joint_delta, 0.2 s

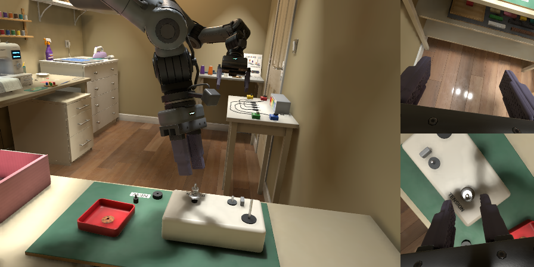R joints 23 82 -56 107 -47 -32 -50, 383 -510 941, 27 -20 -94, -46 -88 6, 36. L joints 42 32 -53 98 -67 -9 -135, 455 4 1034, 1 -69 -72, -100 -5 3, 94. Torso joints 651. Base. Camera 441 -1013 1190, -9 94 -33, 99 12 7

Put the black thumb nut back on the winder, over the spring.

R503500489516472521324500 B500500500
